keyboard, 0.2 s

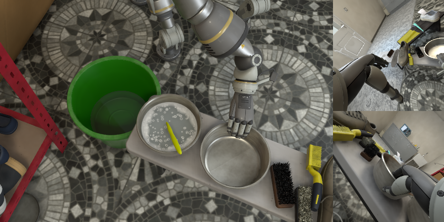R 193 1018 419, -8 95 -30, -8 -31 -95, 4, tips 14 36 104, 18 52 106, 3 51 106, -10 51 101, -22 54 92. L 375 658 586, 0 100 0, -39 0 92, 81, tips 13 10 103, 18 -89 104, 3 -89 105, -11 -90 102, -24 -88 86. Camera 1052, -1 90 43, 100 1 0

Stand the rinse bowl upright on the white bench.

R> r9 z22 thumb -1 -11 0 index 0 6 -1 middle 0 6 0 ring 0 7 1 little 0 6 0
